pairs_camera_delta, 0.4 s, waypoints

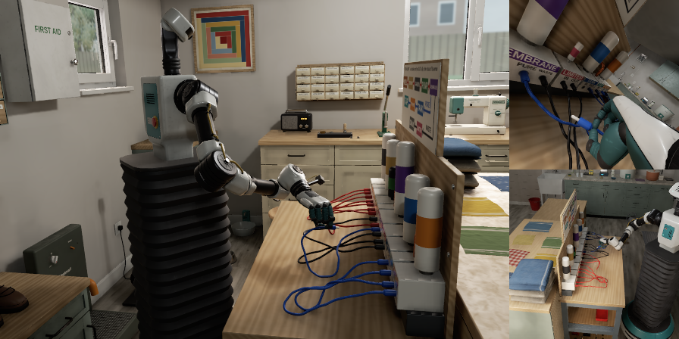R 222 191 1329, 19 97 -13, 45 -21 -87, 0, tips 18 38 106, 19 52 108, 7 45 62, -10 43 55, -22 42 51. Base. Camera 593, -4 -97 -22

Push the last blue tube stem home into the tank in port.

position x=+55 y=+39 z=-95 rotation rx=+10.0 ry=+21.2 rz=-7.3 thumb thumb_x=+4 thumb_y=+26 thumb_z=-20 index index_x=+7 index_y=-25 index_z=-23 middle middle_x=+0 middle_y=+0 middle_z=+0 ring ring_x=+0 ring_y=+0 ring_z=-1 little little_x=+0 little_y=+0 little_z=+0 | base forward=+0 left=+0 turn_left=+0.0
